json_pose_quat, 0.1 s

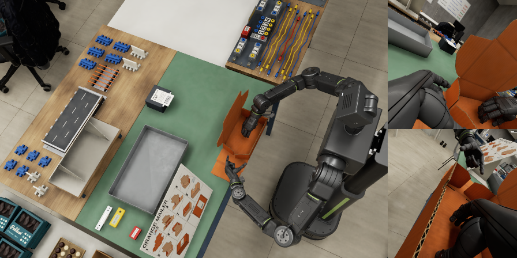R 472 -19 20, -2 2 -100, 23 97 2, 53, tips 12 6 105, 18 72 105, 4 72 105, -10 72 102, -23 73 92. L 470 193 91, -6 -97 -25, -99 3 12, 61, tips 12 11 103, 13 -89 104, 5 -37 63, -8 -34 56, -18 -32 51. Base. Camera 266 788 1853, 25 -34 -91, -90 -44 -8
{"right": {"position": [0.472, -0.019, 0.020], "rotation": [0.009, -0.116, -0.993, -0.010], "gripper": 0.053, "thumb": [0.012, 0.006, 0.105], "index": [0.018, 0.072, 0.105], "middle": [0.004, 0.072, 0.105], "ring": [-0.010, 0.072, 0.102], "little": [-0.023, 0.073, 0.092]}, "left": {"position": [0.470, 0.193, 0.091], "rotation": [0.470, 0.578, -0.541, 0.390], "gripper": 0.061, "thumb": [0.012, 0.011, 0.103], "index": [0.013, -0.089, 0.104], "middle": [0.005, -0.037, 0.063], "ring": [-0.008, -0.034, 0.056], "little": [-0.018, -0.032, 0.051]}, "base": [0.000, 0.000, 0.000]}

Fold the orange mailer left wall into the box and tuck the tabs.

{"right": {"position": [0.470, -0.018, 0.004], "rotation": [0.007, -0.116, -0.993, -0.010], "little": [-0.023, 0.076, 0.091]}, "left": {"position": [0.431, 0.239, 0.072], "rotation": [0.466, 0.638, -0.534, 0.300], "thumb": [0.012, 0.010, 0.103], "little": [-0.018, -0.033, 0.052]}}
